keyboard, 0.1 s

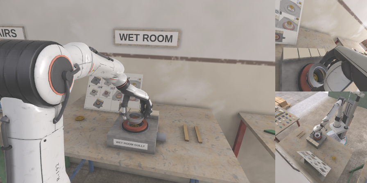R -6 404 740, 0 100 0, 82 0 57, 88, tips 21 13 177, 30 122 178, 6 123 178, -17 117 173, -39 119 155. Base. Camera 548, 1 35 94, 100 -3 0

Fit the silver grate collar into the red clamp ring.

> x15
